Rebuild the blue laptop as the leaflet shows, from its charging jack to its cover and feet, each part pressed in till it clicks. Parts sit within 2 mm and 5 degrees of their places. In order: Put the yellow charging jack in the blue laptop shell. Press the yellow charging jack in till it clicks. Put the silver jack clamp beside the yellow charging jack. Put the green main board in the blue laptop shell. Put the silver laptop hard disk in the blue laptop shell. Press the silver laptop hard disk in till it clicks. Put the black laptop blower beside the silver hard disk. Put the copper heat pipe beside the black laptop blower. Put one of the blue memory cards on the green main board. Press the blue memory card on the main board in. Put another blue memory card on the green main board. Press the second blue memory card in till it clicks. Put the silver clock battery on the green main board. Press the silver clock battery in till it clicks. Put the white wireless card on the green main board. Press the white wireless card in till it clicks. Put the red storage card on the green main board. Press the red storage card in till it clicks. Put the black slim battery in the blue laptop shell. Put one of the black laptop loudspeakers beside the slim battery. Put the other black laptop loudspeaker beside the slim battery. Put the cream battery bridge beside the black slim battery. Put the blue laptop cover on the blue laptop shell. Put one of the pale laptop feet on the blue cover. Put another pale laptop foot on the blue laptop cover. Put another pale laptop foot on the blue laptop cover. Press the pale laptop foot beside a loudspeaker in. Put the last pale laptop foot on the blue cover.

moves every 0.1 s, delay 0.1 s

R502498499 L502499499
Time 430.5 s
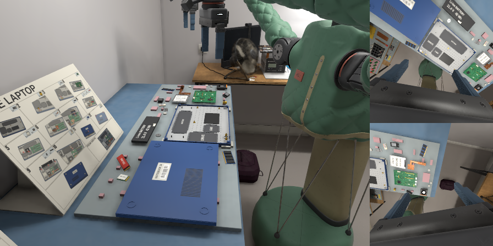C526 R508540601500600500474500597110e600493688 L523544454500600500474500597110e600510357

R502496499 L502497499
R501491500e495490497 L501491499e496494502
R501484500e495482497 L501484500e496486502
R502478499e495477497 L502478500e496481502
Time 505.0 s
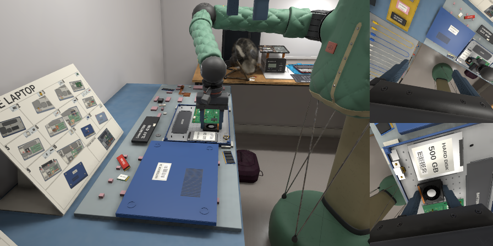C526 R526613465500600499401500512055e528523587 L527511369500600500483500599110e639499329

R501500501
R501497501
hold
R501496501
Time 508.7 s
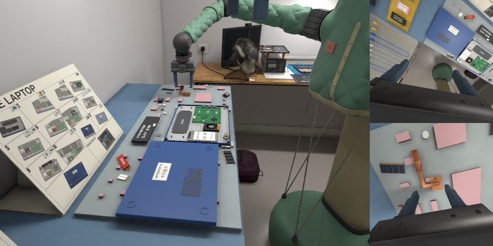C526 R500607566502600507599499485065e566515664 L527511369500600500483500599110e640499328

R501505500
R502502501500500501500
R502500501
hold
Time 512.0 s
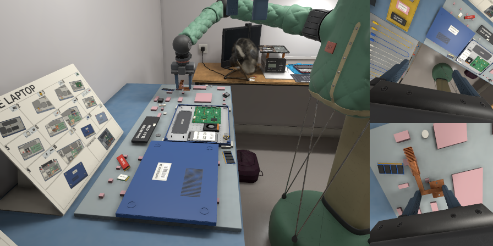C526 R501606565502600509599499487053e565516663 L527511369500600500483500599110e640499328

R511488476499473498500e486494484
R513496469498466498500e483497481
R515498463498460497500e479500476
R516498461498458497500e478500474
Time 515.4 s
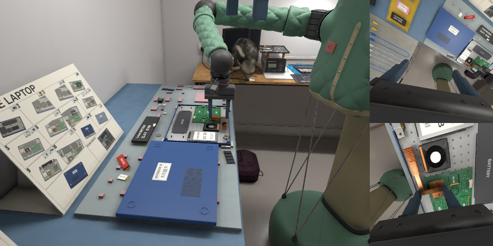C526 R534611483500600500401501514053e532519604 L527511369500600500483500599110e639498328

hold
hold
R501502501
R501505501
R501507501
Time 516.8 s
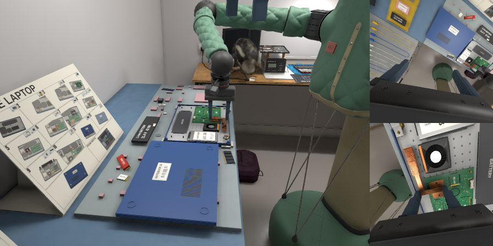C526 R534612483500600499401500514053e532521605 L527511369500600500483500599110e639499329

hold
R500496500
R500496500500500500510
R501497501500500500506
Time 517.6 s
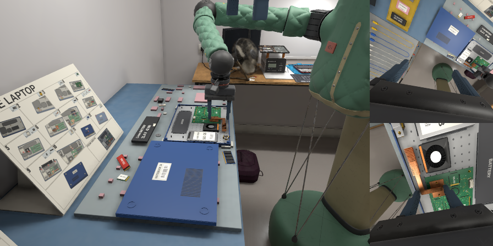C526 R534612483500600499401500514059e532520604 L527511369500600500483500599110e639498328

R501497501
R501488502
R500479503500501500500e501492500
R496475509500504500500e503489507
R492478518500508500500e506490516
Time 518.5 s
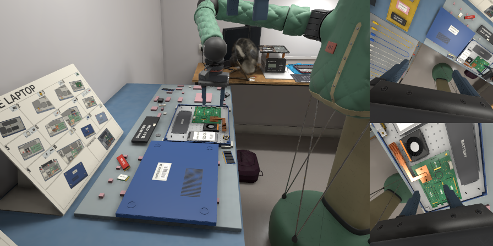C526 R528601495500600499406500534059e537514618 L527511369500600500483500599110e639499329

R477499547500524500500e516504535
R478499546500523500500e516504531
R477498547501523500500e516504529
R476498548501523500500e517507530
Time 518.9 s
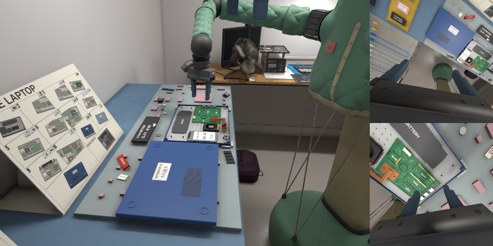C526 R517601515500600499424501565059e545515636 L527511369500600500483500599110e640499328

R477499549500523500500e518506529
R478500548500523500500e517504525
R477499548500524500500e516505522
R477498546500523500500e515506520
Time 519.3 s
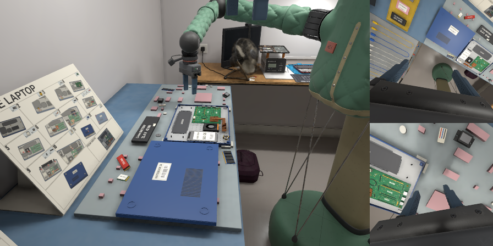C526 R506601536500600499452500588059e554516651 L527511369500600500483500599110e639499328

R477498547500523500500e514504517
R477499548501523500500
R477499549501524500500
R478499547500523500500
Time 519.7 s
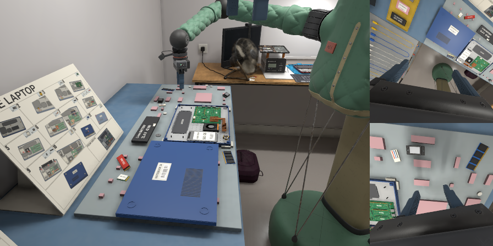C526 R495601557500600500486500599059e562518661 L527511369500600500483500599110e640499328

R477499548500523500500e510505511
R477499547500523501500e508502508
R480501541501520501500e505503505
R485506532501516500500e500506501
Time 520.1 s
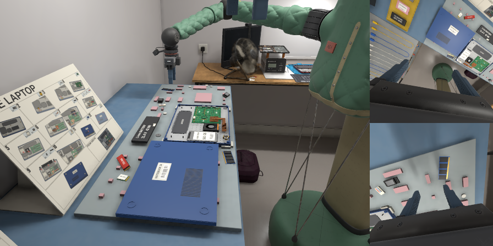C526 R484601577500600499521501598059e569519668 L527511369500600500483500599110e640499328

R490512520500511500500e497506498
R495516511500506501500
R499514505
R500508502
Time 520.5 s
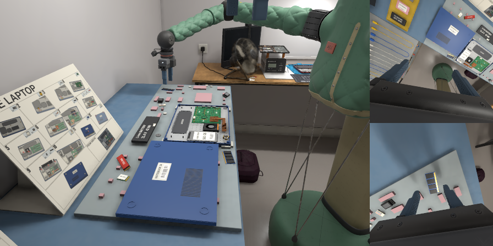C526 R479607587500600500538500592059e571522670 L527511369500600500483500599110e639499328

R501504500500500500500
R502501500
hold
hold
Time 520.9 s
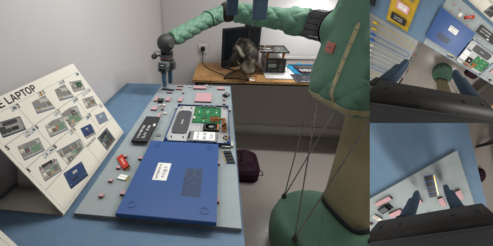C526 R479610587500600500539500592059e571523670 L527511369500600500483500599110e639499328

R501499500
hold
R501500500500500500481
R501504500
R502508501
R502510501
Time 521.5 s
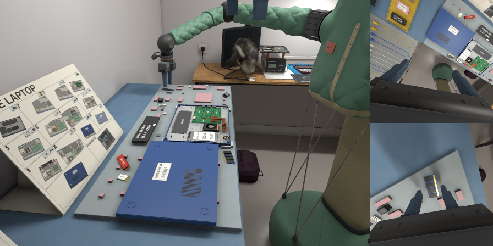C526 R479611587500600500538500592040e570523670 L527511369500600500483500599110e639499328

R501510500
R501507500
R501504500
R501501500
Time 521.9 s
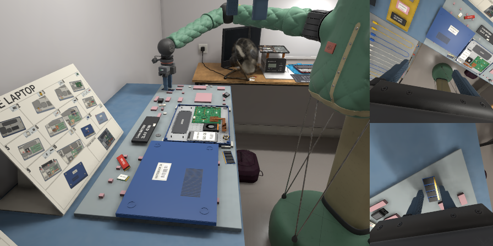C526 R479616587500600500538500592040e570525670 L527511369500600500483500599110e639499328

hold
hold
R501498501500500500460
hold
R501499500
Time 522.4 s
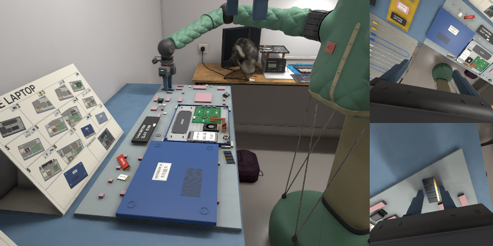C526 R479616587500600500538500592040e570525670 L527511369500600500483500599110e639499328

hold
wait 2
R501497500
R501487500
R502476500e497490496
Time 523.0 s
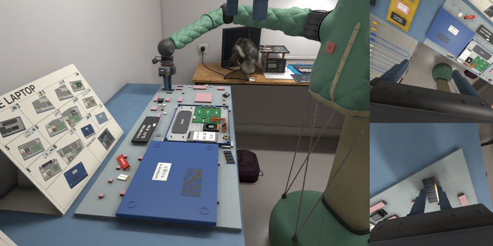C526 R479616587500600500538500592029e570525670 L527511369500600500483500599110e639499328

R504468496500497500500
R507466489500493500500
R513476477500486500500
R519489466500479500500
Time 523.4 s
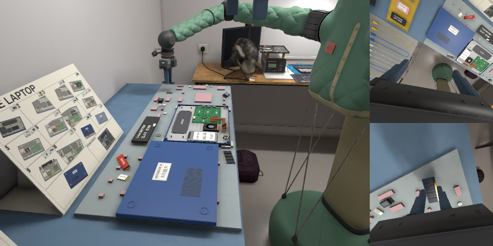C526 R480604585500600500534500594029e571521670 L527511369500600500483500599110e639499328

R523496458501474500500e482496483
R525498453500471500500e478495478
R526498451500470499500e478497478
R527499452500471499500e477499476
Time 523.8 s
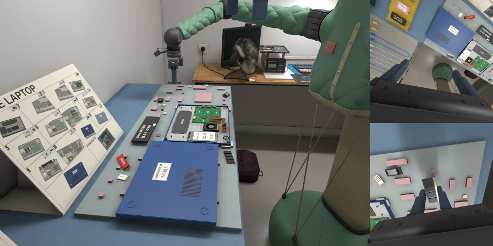C526 R488601570500600500502500600029e566518665 L527511369500600500483500599110e639499328

R528499451499470500500e477499475
R527499451499470500500e475499471
R527499452500470500500e475499470
R526499453500470500500e475499468
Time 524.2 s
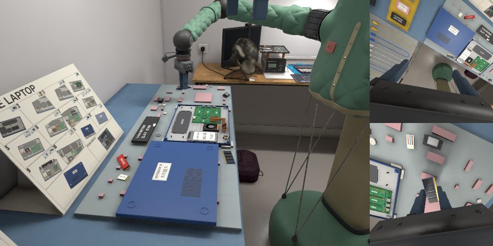C526 R502601546500600500453500588029e558517656 L527511369500600500483500599110e639499328

R526499453500470499500e475501467
R526498452500470499500e474501463
R526498453499471500500e476499462
R527499453499471500500e477499462
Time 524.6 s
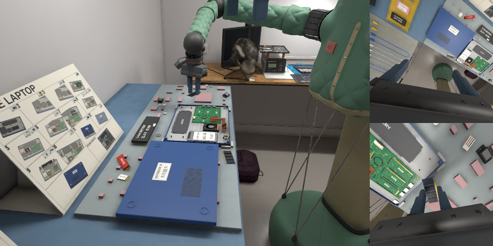C526 R513601525500600501419500558029e549516642 L527511369500600500483500599110e639499328

R524500459499474500500
R521503465500477500500
R514509476500484500500
R507515487499492500500
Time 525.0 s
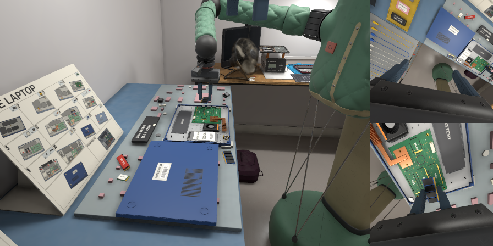C526 R524602506500600501402500521029e541515628 L527511369500600500483500599110e639499328

R504515495499497500500
R502511500e496506493
R501504501500499500500
R501501500
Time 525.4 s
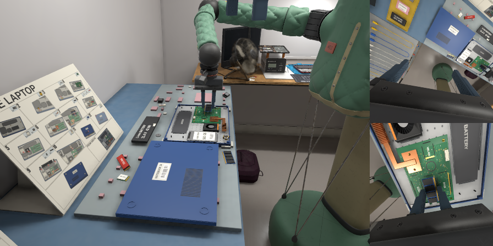C526 R526609503500600500401500514029e538518624 L527511369500600500483500599110e639499329

hold
hold
hold
hold
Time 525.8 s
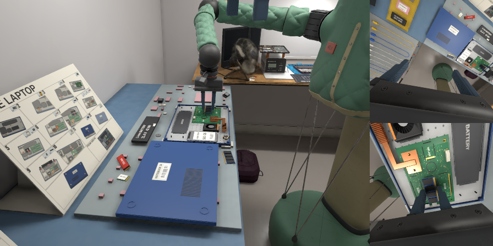C526 R526609502500600500401500513029e538518623 L527511369500600500483500599110e639499329

hold
hold
R502498502
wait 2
R500499501
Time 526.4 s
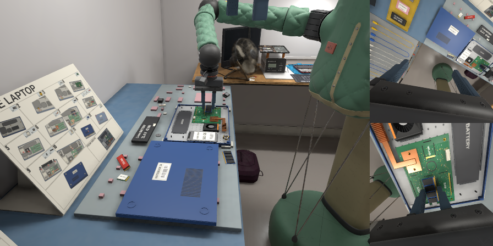C526 R526609503500600500401500513029e538518623 L527511369500600500483500599110e639499329

hold
R501500501
R501502501
R501505501
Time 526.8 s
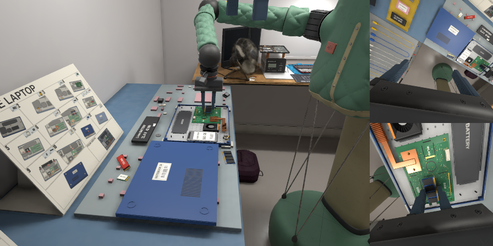C526 R526610503500600500401500513029e538518623 L527511369500600500483500599110e639499329

R501506501
R501506501
hold
R501501501
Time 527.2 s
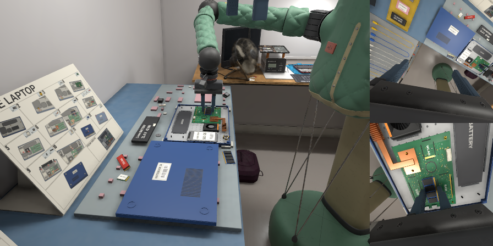C526 R526612503500600500401500513029e538520623 L527511369500600500483500599110e639499329

hold
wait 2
R501500501500500500510
R501500501500500500505
hold
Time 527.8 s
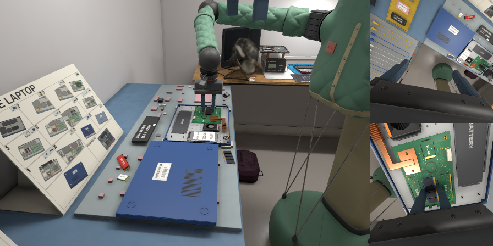C526 R526613503500600500401500513037e538520623 L527511369500600500483500599110e639499329

hold
hold
hold
R501497501
R501493501
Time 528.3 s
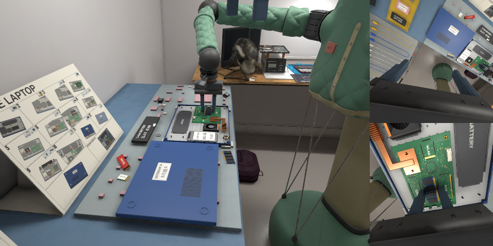C526 R526613503500600500401500513034e538520623 L527511369500600500483500599110e639499329

R501492501
hold
hold
hold
R501499501500500500466
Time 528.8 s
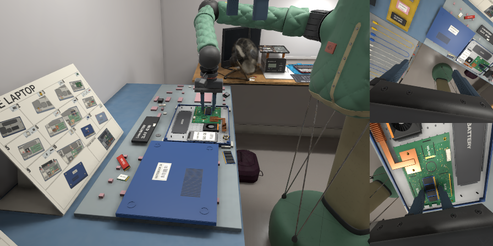C526 R526611503500600501401500513034e538520623 L527511369500600500483500599110e639499329

hold
hold
hold
hold
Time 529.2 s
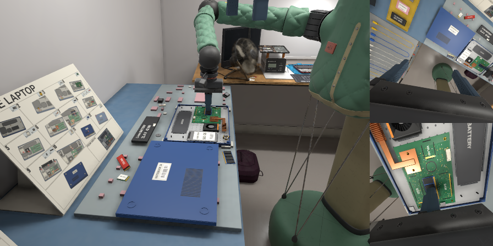C526 R526611503500600501401500513000e538520623 L527511369500600500483500599110e639499329

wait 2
R501501502
R501502502
R501502501
hold
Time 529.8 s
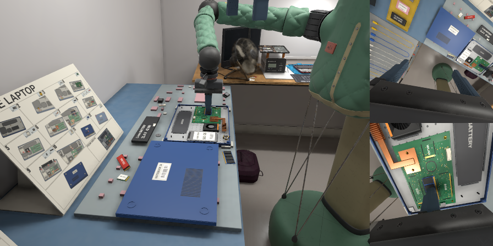C526 R526612503500600501401500513000e538520623 L527511369500600500483500599110e639499329

hold
hold
R501502501
R501505501
R501506501
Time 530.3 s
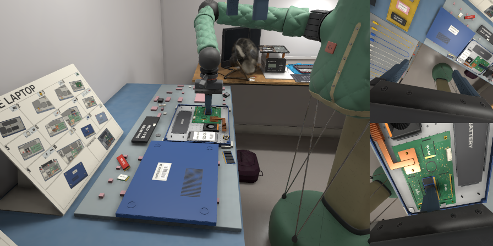C526 R526612503500600501401500513000e538520623 L527511369500600500483500599110e639499329

R501506501
R501504501
R501502501
R501500501
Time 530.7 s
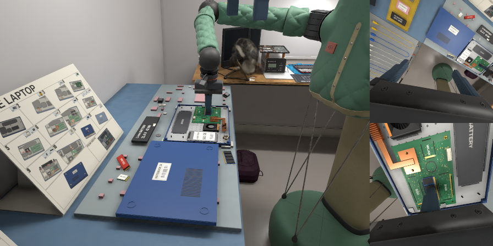C526 R526612503500600501401500513000e538521623 L527511369500600500483500599110e639499329

R501499501
R501498501
hold
hold
R501488501499501501540e499496496
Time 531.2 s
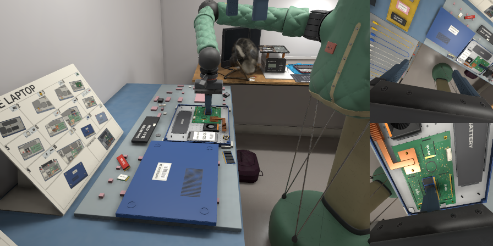C526 R526612503500600501401500513000e538521623 L527511369500600500483500599110e639499329

R501479499499502501540e500490497
R502476492500504500540
R502479483500508500540
R502486469500515500531
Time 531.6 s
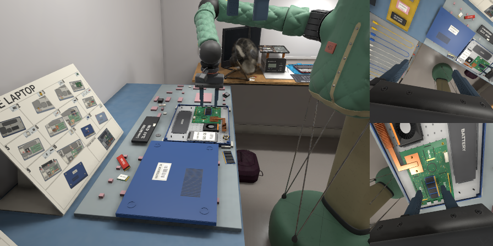C526 R526604500500600500402500518057e538517622 L527511369500600500483500599110e640499328

R504495459500521500500e484499457
R504499453500524500500e483502449
R504499451500525500500e485501448
R505499450499525500500e487503446
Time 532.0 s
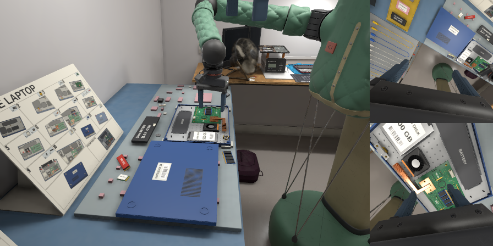C526 R528602481500600501412500548077e533514606 L527511369500600500483500599110e639499328

R505498449499526500500e489505446
R504498449499526500500e491505445
R504499449500526501500
R504498450500525501500
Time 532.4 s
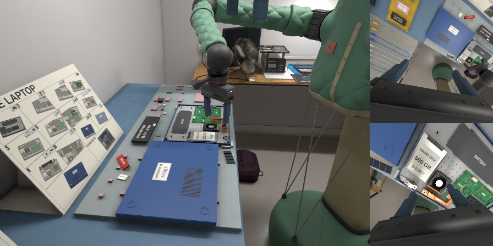C526 R529602461501600500434500575077e529514583 L527511369500600500483500599110e639498329

R505498451499525500500e498508447
R505498450499525500500e501504445
R504498451499524501500
R504499457499522501500
